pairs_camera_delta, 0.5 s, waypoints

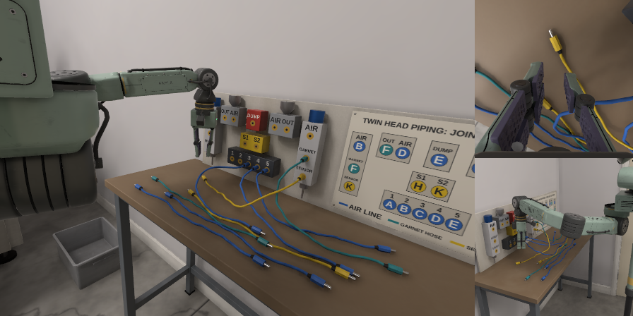R -122 -25 815, -8 93 36, 100 8 0, 23. Base. Camera 353, 8 -95 -29

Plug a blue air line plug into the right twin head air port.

position x=+40 y=+22 z=-65 rotation rx=-3.4 ry=+33.3 rz=+10.4 | base forward=+0 left=+0 turn_left=+0.0
